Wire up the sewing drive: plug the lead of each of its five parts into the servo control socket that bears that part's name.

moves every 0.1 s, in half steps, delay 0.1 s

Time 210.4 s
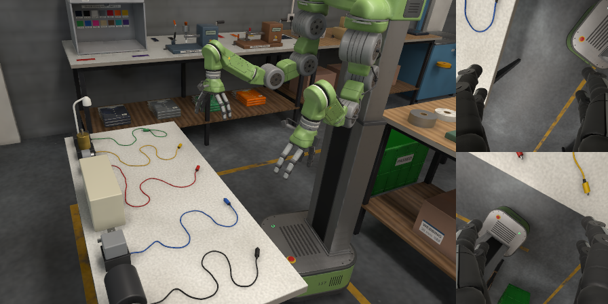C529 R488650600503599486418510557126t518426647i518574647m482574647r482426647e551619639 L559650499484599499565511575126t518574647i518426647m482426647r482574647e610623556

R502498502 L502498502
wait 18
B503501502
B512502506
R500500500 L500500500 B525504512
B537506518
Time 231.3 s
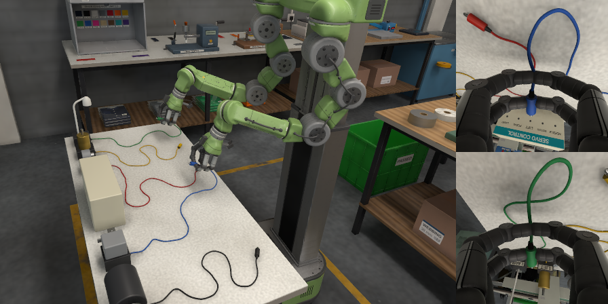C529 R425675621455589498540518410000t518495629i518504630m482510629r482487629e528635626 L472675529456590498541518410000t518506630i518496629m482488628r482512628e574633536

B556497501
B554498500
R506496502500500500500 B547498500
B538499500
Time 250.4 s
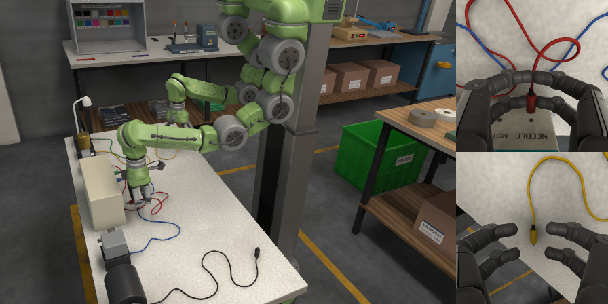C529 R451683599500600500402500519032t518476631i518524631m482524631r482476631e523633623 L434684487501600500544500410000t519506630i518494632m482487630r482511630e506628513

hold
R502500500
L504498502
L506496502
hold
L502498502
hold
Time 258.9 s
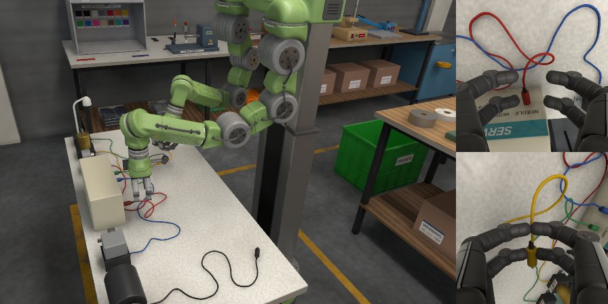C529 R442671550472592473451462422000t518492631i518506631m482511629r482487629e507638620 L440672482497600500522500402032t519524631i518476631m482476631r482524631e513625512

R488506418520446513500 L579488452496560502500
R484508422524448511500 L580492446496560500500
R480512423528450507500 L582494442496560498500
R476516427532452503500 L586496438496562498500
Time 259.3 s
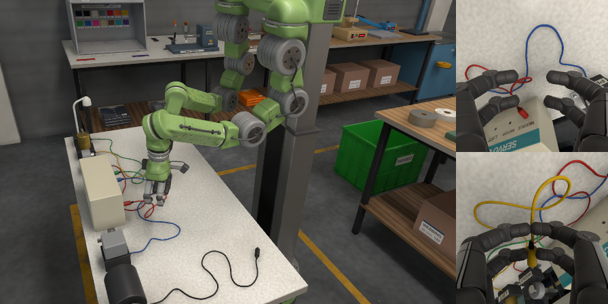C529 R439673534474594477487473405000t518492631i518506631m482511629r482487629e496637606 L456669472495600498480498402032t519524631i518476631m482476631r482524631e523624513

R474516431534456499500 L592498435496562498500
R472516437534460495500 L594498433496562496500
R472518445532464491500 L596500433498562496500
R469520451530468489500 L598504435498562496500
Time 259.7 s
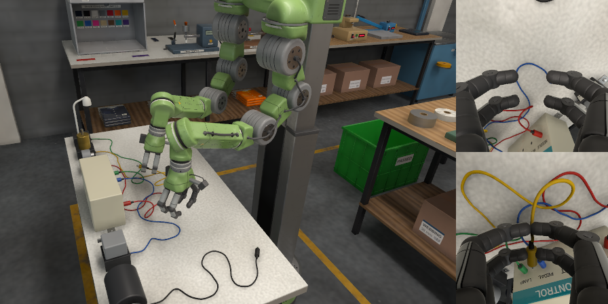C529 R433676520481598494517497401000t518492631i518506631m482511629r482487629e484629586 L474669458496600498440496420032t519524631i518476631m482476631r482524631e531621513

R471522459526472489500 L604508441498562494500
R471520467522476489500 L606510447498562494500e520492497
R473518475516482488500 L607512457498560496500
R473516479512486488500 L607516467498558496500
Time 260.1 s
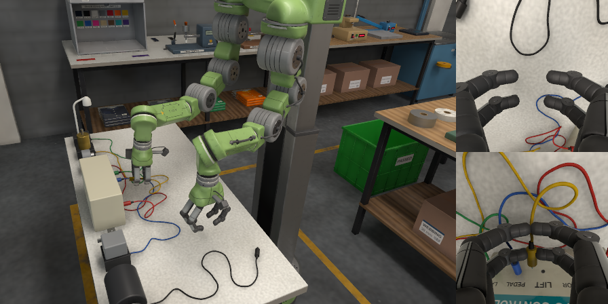C529 R427681512489599510536513407000t518492631i518506631m482511629r482487629e474620570 L495671446498600500412498453032t519524631i518476631m482476631r482524631e535619513

R476514485508490490500 L603518477498556496500
R482512489506494492500 L594522485500552496500
R490506496 L584526492500544498500
L574526496500538498500
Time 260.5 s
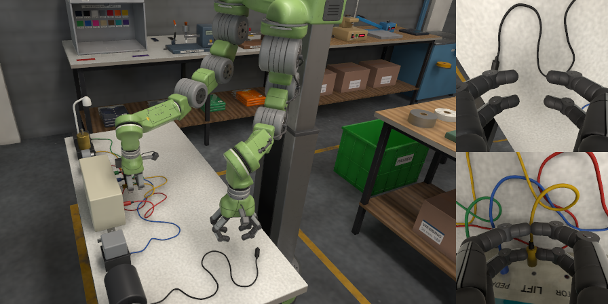C529 R423684509495599515542516411000t518492631i518506631m482511629r482487629e468614564 L513675441499600500401499485032t519524631i518476631m482476631r482524631e538618515

L562526500498532498500
L550526501498524498500
L534524503500516500500
R502500502 L522518503500512500500
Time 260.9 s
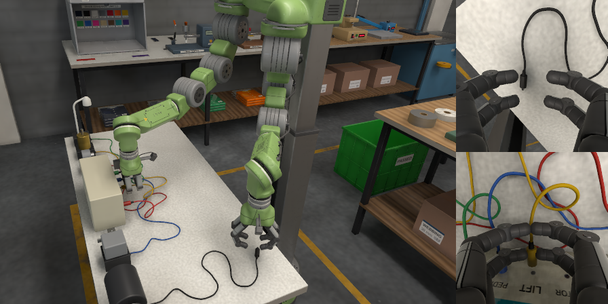C529 R422684509495599515542516411000t518492631i518506631m482511629r482487629e468613563 L528681440499600500400499509032t519524631i518476631m482476631r482524631e540619517

L512510502
hold
hold
hold
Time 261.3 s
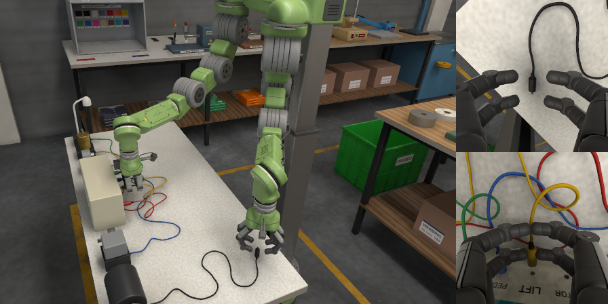C529 R423685508495599515542516411000t518492631i518506631m482511629r482487629e468613563 L530683440499600500401499513032t519524631i518476631m482476631r482524631e540619517

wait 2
R502496506
R504496506e500492502 Le500526498
Re500490500
hold
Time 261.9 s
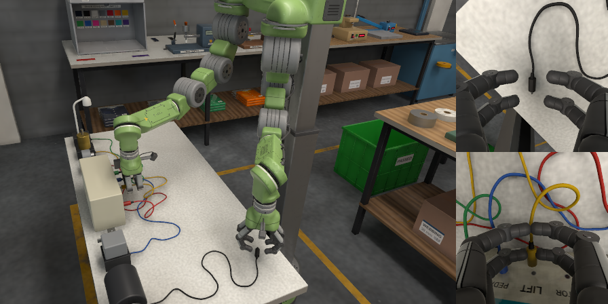C529 R423684509495599515542516411000t518492631i518506631m482511629r482487629e468613563 L530683440499600500401499513032t519524631i518476631m482476631r482524631e540623517

hold
L500514504t500497500i500501500m500501500r500499500
L500530504t500498500
L500540504500498498500t500494498i500508497m500508497r500492497
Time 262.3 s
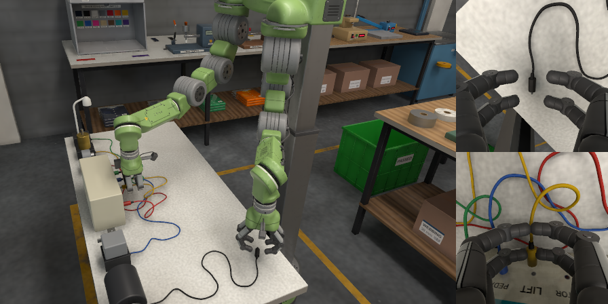C529 R423684509495599515542516411000t518492631i518506631m482511629r482487629e468612563 L529684440499600500401499513032t519524631i518476631m482476631r482524631e540623517

R500498502500498500500 L500540504t500498500i500502500m500502500r500498500
R498496500 L500536504t500498498i500505498m500505498r500495498
R496496498500498500500 L500530504t500493497i500511495m500511495r500489495
R494496498 L500522502t500498501i500504501m500504501r500496501
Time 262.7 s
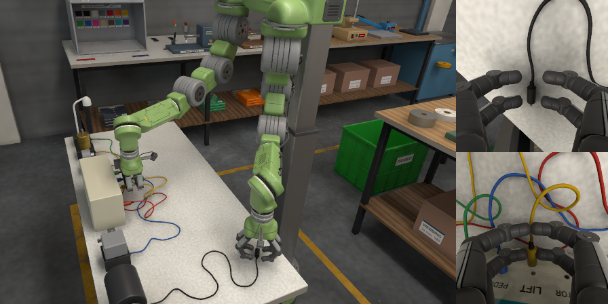C529 R423684509495599516543516411000t518492631i518506631m482511629r482487629e468612563 L529693441500600501401500512022t519519630i518481629m482481629r482519629e540626517

R494496498 L500518504t500498502i500502502m500502502r500497502
R492498498 Lt500499502i500501503m500501503r500499503
R492498498 L502502502t500497500i500503501m500503501r500496501
R492498500 Lt500496500i500504501m500499501
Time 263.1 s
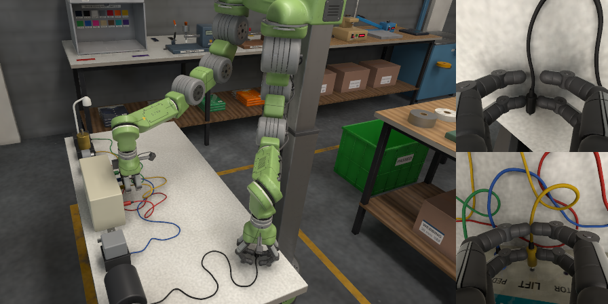C529 R421684507495599516543516411000t518492631i518506631m482511629r482487629e466610561 L529697441500600500401500512013t519515631i518486630m482486630r482514630e540627517

R492498498 Lt500495500i500505500r500501500
R490498498 Li500505500r500501500
R488496496 Lt500496500i500505500
R484496494 Lt500496500i500505500
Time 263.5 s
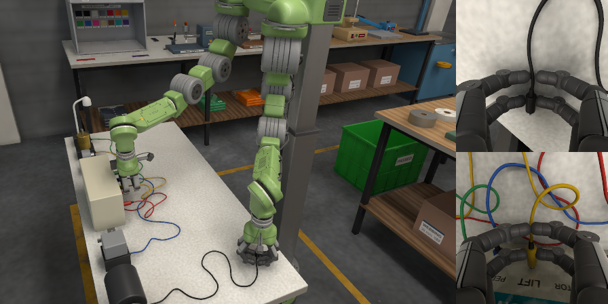C529 R420684507495599516543516411000t518492631i518506631m482511629r482487629e465609560 L529696441500600500401500512003t519510631i518491631m482485631r482514631e540627517

R480496493 Li500505500
R478496493 Lt500496500i500506500
R476496491 Lt500495499i500506499
R478496491 Lt500496496i500508495m500506497r500494497
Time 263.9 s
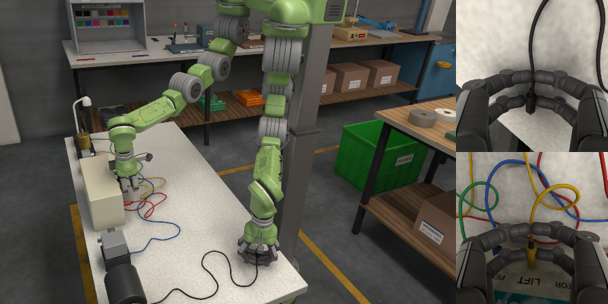C529 R419684507495599516543516411000t518492631i518505631m482511629r482487629e464608559 L530696441500600500401500512000t519509632i518493632m482485631r482514631e540627517

Rm500475481 Lt500488490i500519485m500518489r500482489
R486496496 L496496500t500482484i500527475m500527481r500474481
R490496498 L496492500t500480484i500529474m500527480r500473480
L496484500
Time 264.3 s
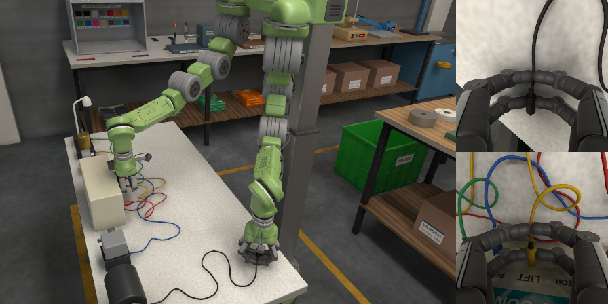C529 R418684506495599516543516411000t518492631i518505631m482510629r482487629e464608559 L530696441500600500401500512000t519508631i518494631m482487629r482511629e540627517

R492496500 L498478502t499481485
L498472502
L498470500
R490496498 L500472500
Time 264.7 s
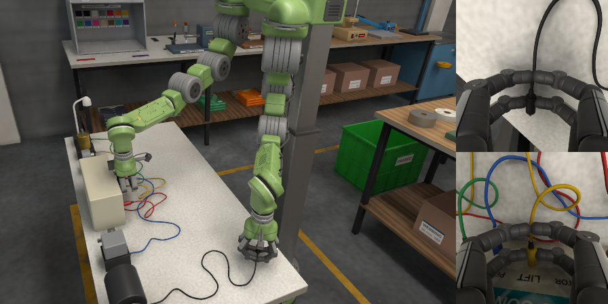C529 R418684506495599516543516411000t518492631i518505631m482510629r482487629e464608559 L529691441500600500401500512000t518508631i518494631m482487629r482511629e540626517

L500480502
L498490502
hold
L498498500
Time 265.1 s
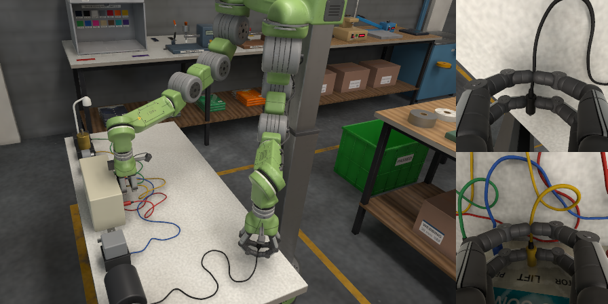C529 R418684506495599516543516411000t518492631i518505631m482510629r482487629e464608559 L529688441500600500401500512000t518508631i518494631m482487629r482511629e540625517

hold
hold
hold
L498500500
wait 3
L498500502
hold
hold
L498500500
hold
Rr500527481
R494498500t500515488i500477481m500479486r500523486 L496492488500494500500
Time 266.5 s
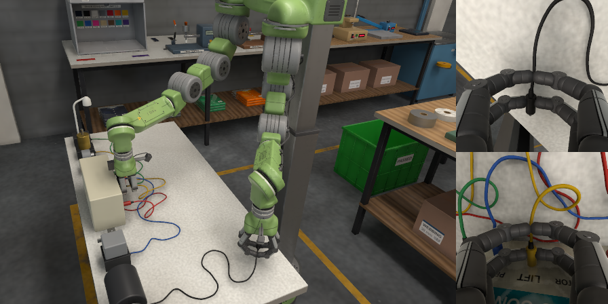C529 R418684506495599516543516411000t518492631i518505631m482510629r482487629e464608559 L529688441500600500401500512000t518508631i518494631m482487629r482511629e540625517

R498498502t500504495i500493492m500492495r500511495 L491482472500486500500
R500498502t500494499i500508499m500503501r500499501 L475470459500474500500
Rt500492499i500511499m500506501r500496501 L457460461500464500500
Rt500491501i500513501m500507502r500496501 L433452480498456500500
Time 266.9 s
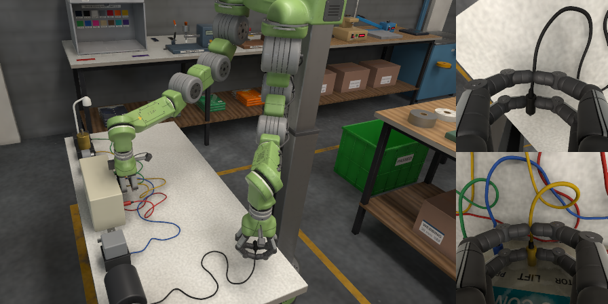C529 R418684506495599515543516411007t518488630i518510630m482513630r482485630e464608560 L524683434500600501400500495000t518508631i518494631m482487629r482511629e538623509

Rt500495501i500508501m500506501r500497501 L410450509498450500500
R504496504i500502501m500502501 L397454541500450500500
R506490504t500501500r500499500 L394460561500452502500
R508482504i500499500m500499500r500501500 L396468575500452502500
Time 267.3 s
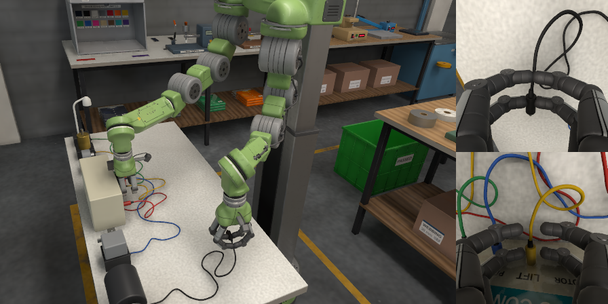C529 R418684506495599516543516411018t518483631i518517631m482518631r482483631e465608560 L504674439501600500408500462000t518508631i518494631m482487629r482511629e535622510

R508474502t500499500i500501500m500501500r500499500 L398474583500452504500
R514466508496498502500t500493500i500507500m500506500r500494500 L399482587500452504500
R519460519490496506500r500493500 L401486589502452504500
R525462535480494511500e548562575 L405490591502450504500e490506506
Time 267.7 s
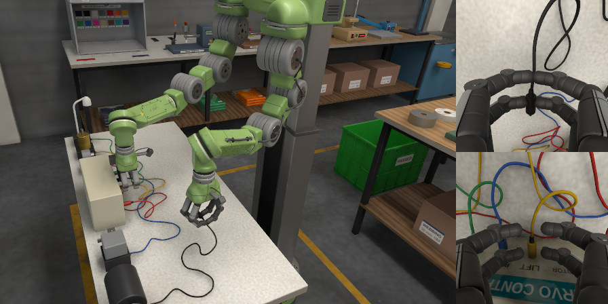C529 R420678507494599513544515411024t518480631i518520631m482520631r482480631e466609561 L486670454499600499423499436000t518508631i518494631m482487629r482511629e533624514

R527464549470492515500t500501500i500500499m500500499r500501500e533546551 L409494593502448504500e482514509
R522472567463490521500t500496500i500504500m500504500r500496500 L413498592500444504500
R516478580457486527500t500491501i500509500m500509500r500491500 L413502590502442504500
R507486600461484529500t500487506i500515508m500515508r500485508 L415508588502442504500
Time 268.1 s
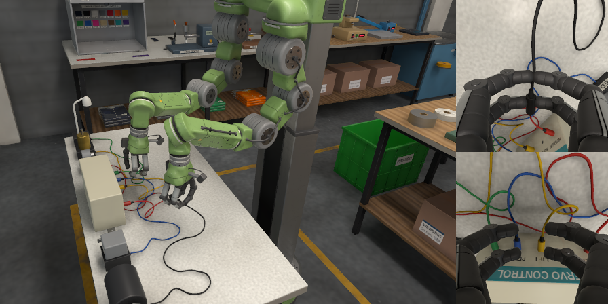C529 R425671518479597487550499413036t518474631i518526631m482525631r482474631e482625588 L465670474498600498457498410000t518508631i518494631m482487629r482511629e528628516

R489486614469484531500t500486512i500518515m500518515r500482515 L418510586502442506500
R475490621481484525500t500483514i500519514m500519514r500481514 L422516578502440506500
R466494623497484518500t500482510i500518508m500518508r500482508 L426520568502440506500
R465492621510486508500t500482505i500517503m500517503r500483503 L432522558502444504500
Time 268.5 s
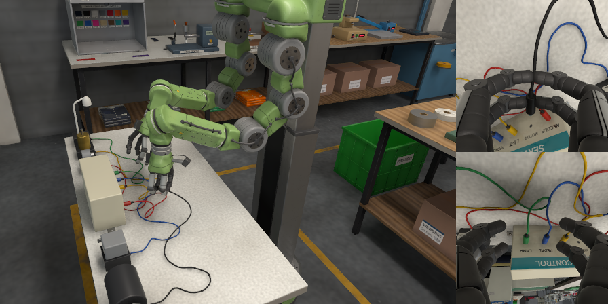C529 R421668538466589470559495420074t518456644i518546645m482546645r482454645e494632607 L450672489496600498493497400000t518508631i518494631m482487629r482511629e522631517

R469494617520488501500t500482501i500517501m500517501r500483501e506516516 L441526546504450504500e476508501
R475492609524490491500t501481500i500517500m500518500r500483500 L447528534504456502500
R483492602526490485500 L453528525504460500500
R489490590525490481500 L456524513504468498500
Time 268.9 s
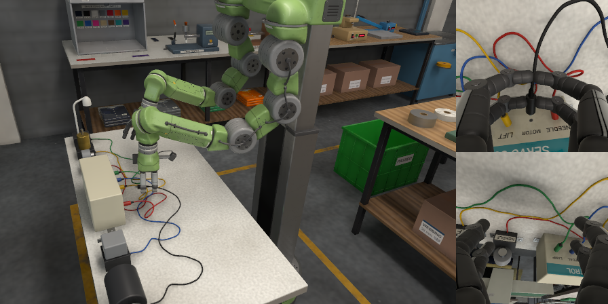C529 R415667564472594480567504426123t519430647i518569647m482570647r482431647e496632613 L437678498496600498530499405000t518508631i518494631m482487629r482511629e512633518

R496492580525492479500i500502500 L462528505504474494500
R500492566521494479500 L468524497504482494500
R504492554519494481500 L476520493502488494500
R505494542514496484500 L486512494502494496500
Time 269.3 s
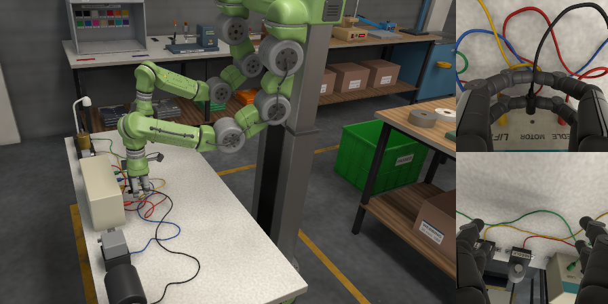C529 R414666577485598490571504430126t519429647i518571647m482572647r482429647e493628612 L430683499501600500543500410000t518508631i518494631m482487629r482511629e505632517

R505494532510496488500
R503496520506498492500
R504498508
hold
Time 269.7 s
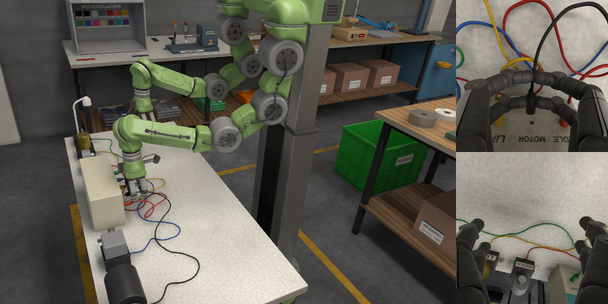C529 R415665583492600496573503432126t519429647i518571647m482572647r482429647e490624611 L429684498502600501544500410000t518508631i518494631m482487629r482511629e502631516

hold
hold
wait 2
R502500500 L504498500
hold
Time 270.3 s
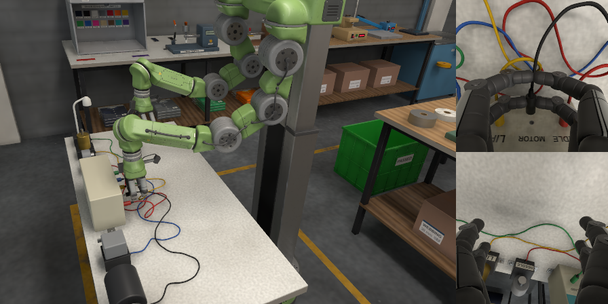C529 R415665583492600497573503432126t519429647i518571647m482572647r482429647e490624611 L429684498502600501544500410000t518508631i518494631m482487629r482511629e502631516

hold
L502498500
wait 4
R502500500502500500500
hold
R502498500500500500500
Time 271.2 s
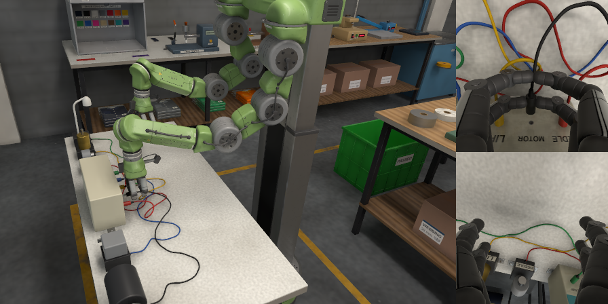C529 R415665583492600497573504432126t519429647i518571647m482572647r482429647e489624611 L429684498502600501544500410000t518508631i518494631m482487629r482511629e502631516

L500498498
L494496494500498500500
L490496492
L490498494
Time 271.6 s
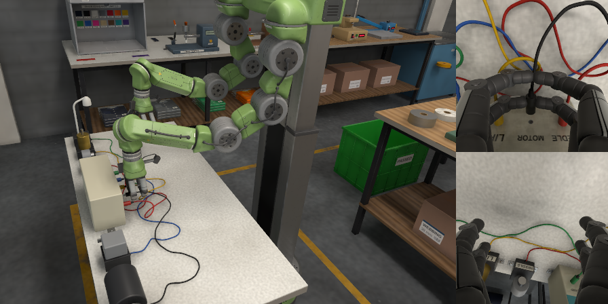C529 R415665583492600497573504432126t519429647i518571647m482572647r482429647e489624611 L428684497502600501545500411000t518508631i518494631m482487629r482511629e501630515

L492500496
L492498496
L492496496500500502500
L494498496m500527481
